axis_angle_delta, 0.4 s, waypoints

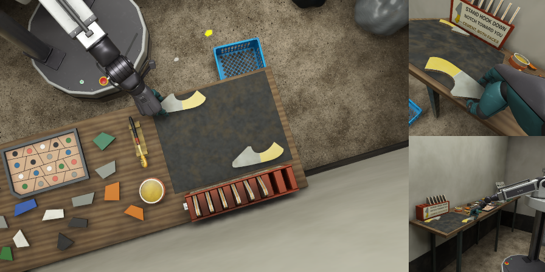R 609 -204 814, 18 22 -96, 75 -66 -1, 20, tips 18 28 122, 15 91 122, 6 36 86, -9 32 78, -18 32 70. Base. Camera 850 -344 2144, -4 8 -100, 90 44 0

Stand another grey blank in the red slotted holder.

position: 0.0 0.0 -0.1; rotation: 0.48 0.86 0.16 0.1; gripper: 1.6; thumb: -0.3 0.3 0.0; index: 0.0 -0.5 0.1; middle: 0.0 0.0 0.0; ring: 0.0 0.0 -0.1; little: 0.0 0.0 0.0
base: 0.0 0.0 0.0
